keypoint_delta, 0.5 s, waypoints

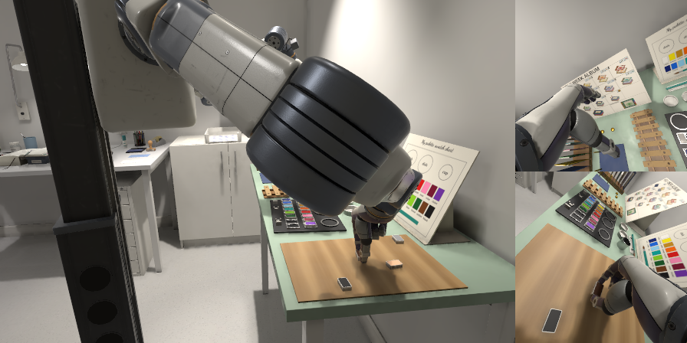R 217 358 585, 0 100 -1, 10 1 99, 13, tips 15 27 124, 15 67 125, 7 44 69, -10 40 61, -21 39 55. L 169 50 1106, 0 100 0, -94 0 -34, 96, tips 15 12 123, 21 -106 124, 4 -106 125, -13 -107 122, -28 -104 102. Base. Camera 398, -1 28 96, 100 3 0

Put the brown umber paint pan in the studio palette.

R466493558493499517506499486t500509498i501491498m500500495r500500497l500501497 L500500500 B500500500
